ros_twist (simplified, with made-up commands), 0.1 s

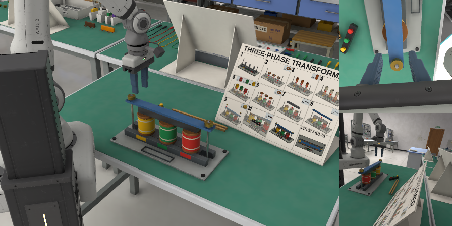R 196 -297 1002, -1 -1 -100, -73 69 0, 42. Base. Camera -971 -178 1620, 84 -16 -52, -18 -98 0

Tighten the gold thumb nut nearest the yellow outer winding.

twist: {linear: {x: 0.065, y: 0.070, z: -0.130}, angular: {x: 0.00, y: 0.03, z: 0.43}}
gripper: {position: 0.042}
cmd_vel: {linear: {x: 0.000, y: 0.000}, angular: {z: 0.00}}
